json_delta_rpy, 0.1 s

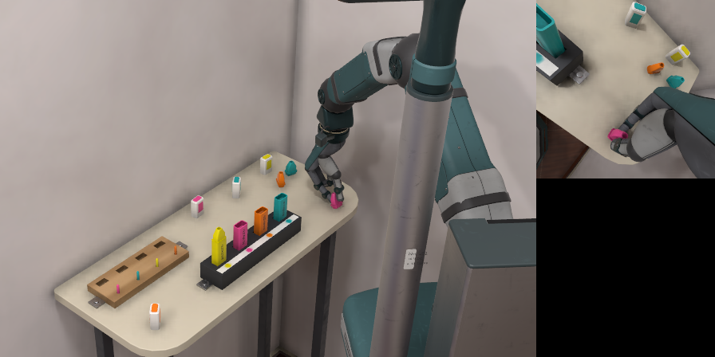R 577 132 25, -40 -40 -83, 62 55 -56, 2, tips 15 35 124, 16 60 125, 7 44 73. Base. Camera -905 455 1083, 82 -10 -56, -10 -99 3

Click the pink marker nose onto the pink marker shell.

{"arm": {"position": {"x": 0.0, "y": 0.1, "z": 2.9}, "grip": 0.00, "middle": {"middle_x": 0.0, "middle_y": 0.2, "middle_z": -1.7}}}
